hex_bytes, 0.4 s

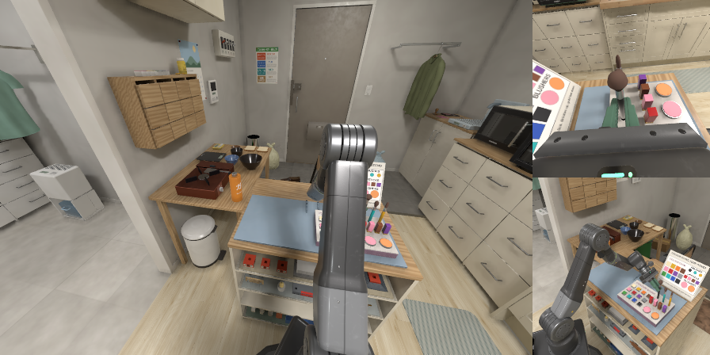R 424 516 592, 81 56 -16, -20 0 -98, 11. Base. Camera 639, 0 52 85, 100 0 0

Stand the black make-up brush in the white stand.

797800845800800800FFF800800800
